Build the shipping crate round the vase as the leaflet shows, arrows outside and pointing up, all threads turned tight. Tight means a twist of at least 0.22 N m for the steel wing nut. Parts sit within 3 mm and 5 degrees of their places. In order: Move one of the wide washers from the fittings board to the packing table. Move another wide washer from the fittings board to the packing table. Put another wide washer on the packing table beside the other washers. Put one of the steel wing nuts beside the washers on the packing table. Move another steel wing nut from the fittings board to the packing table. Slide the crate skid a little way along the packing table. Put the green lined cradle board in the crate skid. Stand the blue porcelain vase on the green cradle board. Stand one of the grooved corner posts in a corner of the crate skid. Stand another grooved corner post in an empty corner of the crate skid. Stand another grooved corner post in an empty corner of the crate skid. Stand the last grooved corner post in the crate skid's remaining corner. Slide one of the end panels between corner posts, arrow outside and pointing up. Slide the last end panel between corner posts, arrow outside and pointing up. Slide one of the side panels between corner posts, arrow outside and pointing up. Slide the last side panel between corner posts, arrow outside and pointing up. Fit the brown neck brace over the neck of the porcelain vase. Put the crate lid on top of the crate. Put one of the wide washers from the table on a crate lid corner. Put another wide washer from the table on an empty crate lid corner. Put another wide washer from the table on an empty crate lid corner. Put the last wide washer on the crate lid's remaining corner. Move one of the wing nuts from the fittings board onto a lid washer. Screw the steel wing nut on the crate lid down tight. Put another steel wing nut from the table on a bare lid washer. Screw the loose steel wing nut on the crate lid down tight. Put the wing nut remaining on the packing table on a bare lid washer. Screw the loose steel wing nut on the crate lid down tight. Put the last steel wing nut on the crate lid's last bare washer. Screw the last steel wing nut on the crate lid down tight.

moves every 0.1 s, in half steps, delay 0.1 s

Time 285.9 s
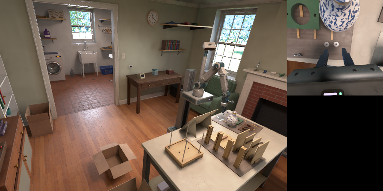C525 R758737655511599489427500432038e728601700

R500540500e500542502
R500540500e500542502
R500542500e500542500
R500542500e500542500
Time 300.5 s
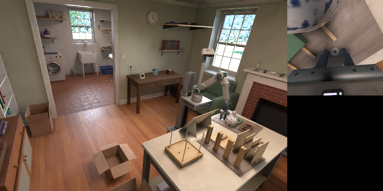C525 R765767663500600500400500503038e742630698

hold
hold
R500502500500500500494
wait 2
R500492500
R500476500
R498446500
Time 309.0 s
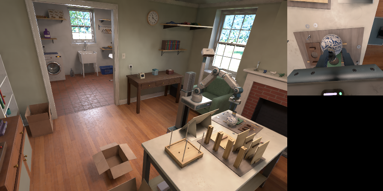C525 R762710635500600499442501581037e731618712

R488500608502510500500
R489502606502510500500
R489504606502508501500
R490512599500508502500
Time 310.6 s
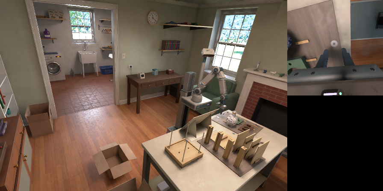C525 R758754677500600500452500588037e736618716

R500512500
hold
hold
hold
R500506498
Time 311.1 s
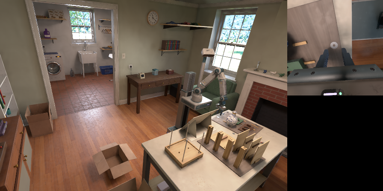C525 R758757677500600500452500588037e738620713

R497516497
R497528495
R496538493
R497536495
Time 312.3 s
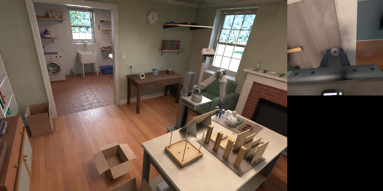C525 R757767676500600500452500588024e742626705

hold
R500502500500500500493
R500502500500500500504
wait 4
R500488500
R500472500
R497444505
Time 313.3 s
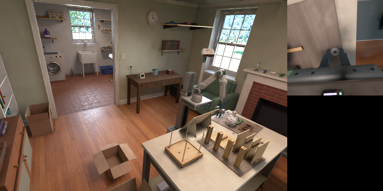C525 R758764676500600500452500588024e741624707

R492422510
R487408515
R482404517
R480408509
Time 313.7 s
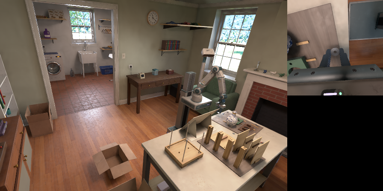C525 R755746678500600499452501588024e730614722

R481420499500502502500
R486436479502504501500
R491452457502504500500
R496468433500506500500
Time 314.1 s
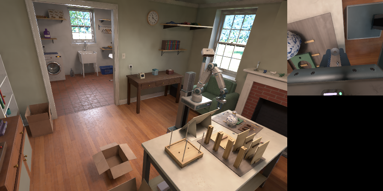C525 R752732676500600500454500589024e722610729

R498482416498506500500
R502492401500508500500
R502496390500508500500
R503498388500508500500
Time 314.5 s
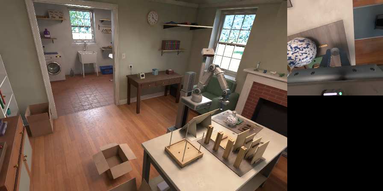C525 R752729658500600501458500591024e725613722

R504500392498506500500
R504500392498508500500
R504500390498508500500
R503502388498508500500
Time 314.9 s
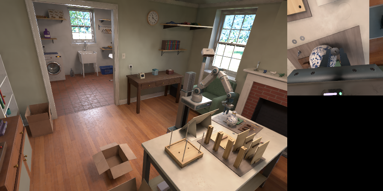C525 R753729634500600500464500593024e733620708

R502506392498506500500
R503514404500506500500
R503526419500506500500
R503544435498506499500
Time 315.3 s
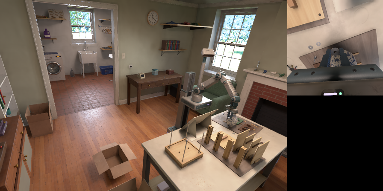C525 R753732611500600501468499595024e738635689

R502560450498504499500
R502578467
R501592479
R500596492
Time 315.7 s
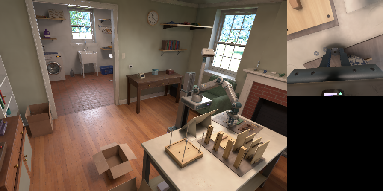C525 R753745603500600500470500595024e739643681

R500592498
R500570500
R500546500
R500520502
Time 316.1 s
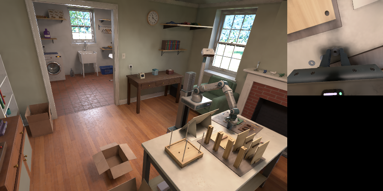C525 R753762603500600500470500596024e741652675

hold
hold
hold
R500508500
R500516500
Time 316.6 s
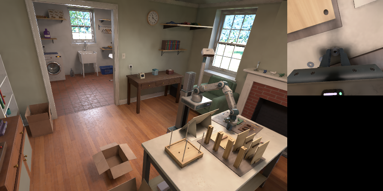C525 R753764603500600500470500596024e742654674

R500522500
R500522500
R500518500
R500510498
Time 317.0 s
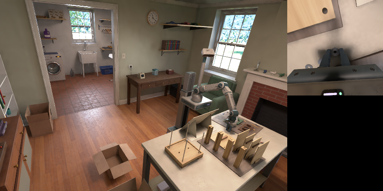C525 R753768603500600500470500596024e742656673

hold
R500502500
hold
hold
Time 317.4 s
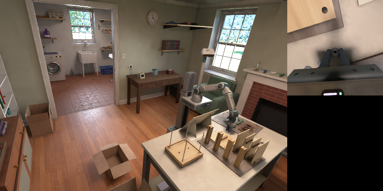C525 R753769603500600500470500596024e742657673

hold
R498502500
hold
hold
R500502500500500500514
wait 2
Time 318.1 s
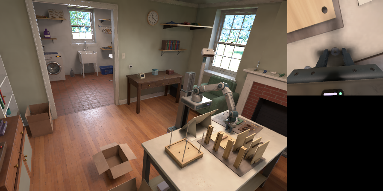C525 R753769603500600500470500596038e742657672

hold
R500496500
R500484500
R497460505
R495432514
R490414527
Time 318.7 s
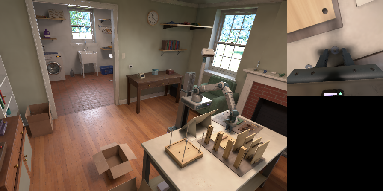C525 R753766603500600500470500596038e742654674

R487410540
R482412552500500500496
R478412559
R479410563
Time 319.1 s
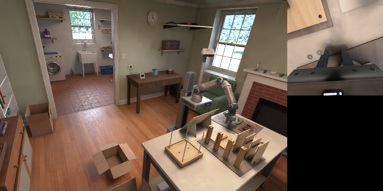C525 R750745612500600499470501595034e738635688

R477412565
R481416566
R488424569502498501500
R499434572502496501500
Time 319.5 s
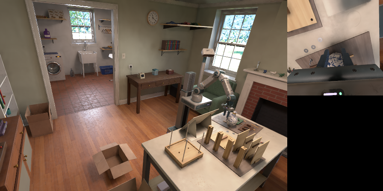C525 R746729624500600499470501595034e733625700

R512448575502492500500
R526462580502490500500
R540476585500486500500
R549486589500484502500
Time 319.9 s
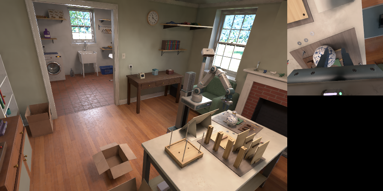C525 R748717640500600500465501594034e727615715

R555494589502482501500
R559498588502482500500
R563500589500482500500
R564500593500482500500
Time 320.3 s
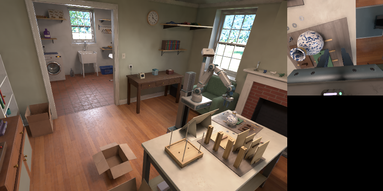C525 R762715661500600500452500588034e723611728

R564500593502482500500
R561504590502482500500
R559508586500482500500
R554518577500484500500
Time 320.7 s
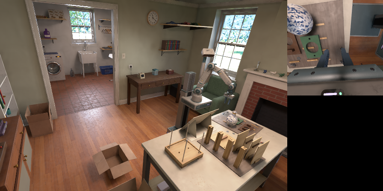C525 R774716678500600500442500582034e722610733

R547532567502486500500
R535550551502488500500
R526566537500492498500
R516582525500496498500
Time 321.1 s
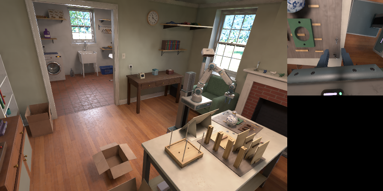C525 R784724693500600500433500575034e729611734

R509594512500498500500
R505600503
R502600501
R500586500
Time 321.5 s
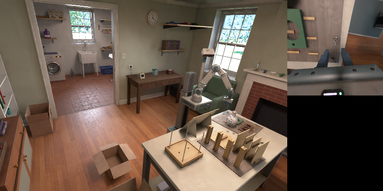C525 R786741696499600500432500574034e739615729

R500560498
R500532498
R498512500
hold
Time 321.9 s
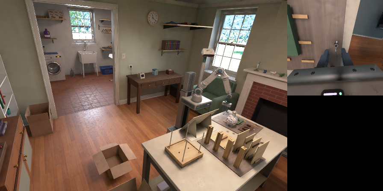C525 R786755696500600500433500574034e749621724

hold
hold
R498508500500498500500
R496520501
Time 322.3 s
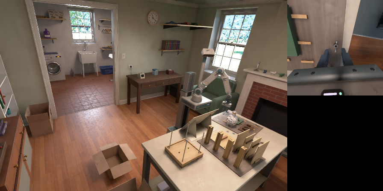C525 R786756696500600500433500574034e749621724

R494534501500498500500
R494544501
R496542499500498500500
R498532499
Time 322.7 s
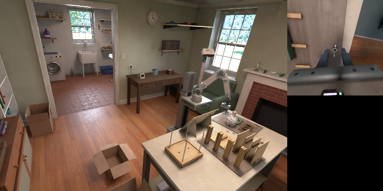C525 R785764696500600500431500573034e754626720

R500518500
R500510500
hold
hold
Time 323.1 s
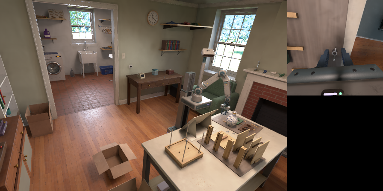C525 R785767696500600500431500572034e756627719

hold
R500502500500500500465
hold
hold
hold
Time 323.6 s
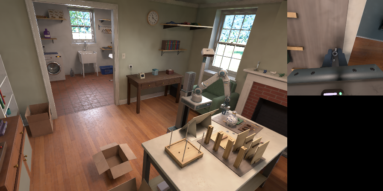C525 R785767696500600500431500572015e755627718

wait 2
R500488500
R500472500
R500444500
R500420500
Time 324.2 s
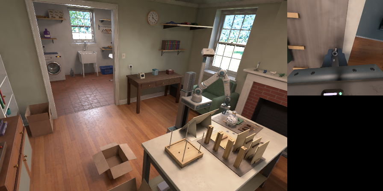C525 R785764696500600500431500572015e754626720

R500400500
R498392500
R498388500
R498388500
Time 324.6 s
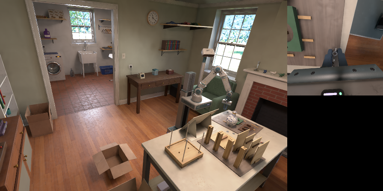C525 R785745696500600500431500572015e740616728

R499392496
R496398491
R493410479
R490424467500502500500
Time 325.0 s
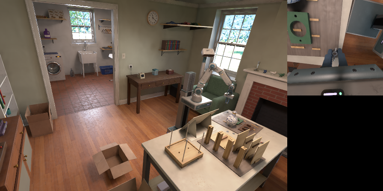C525 R784722695500600500431500572015e726610736

R487442450
R484458434
R477474417
R473486406
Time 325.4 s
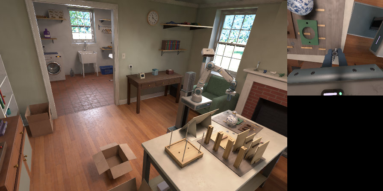C525 R781708683500600500431500573015e722609735

R471494398
R472498396
R472500394
R469500392
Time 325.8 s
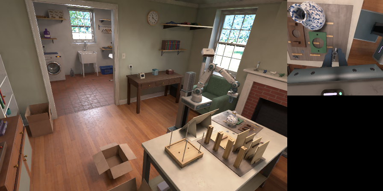C525 R775706662500600500431500573015e727612726

R469500390
R469500390500502500500
R471500390
R471500390
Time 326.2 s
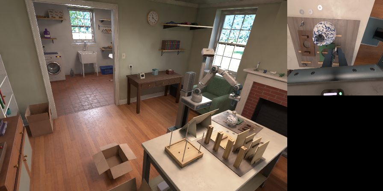C525 R768706639500600500432500573015e733618712

R470500394
R470500396498500500500
R472500396
R472504396
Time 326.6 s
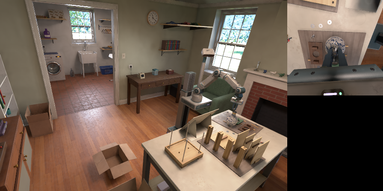C525 R762706619500600500432500573015e735625700

R474514403
R477524415
R483540430
R487554446
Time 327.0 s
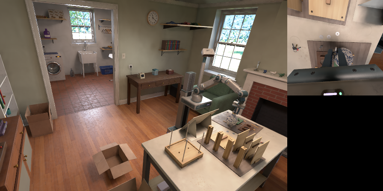C525 R756710597500600500432500573015e735641681

R491574465
R495588479
R498602490500500502500
R499608496
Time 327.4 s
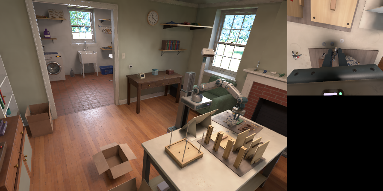C525 R754727590501600500432500573015e736650674

R500612500
R500610500
R500606498
R500596498
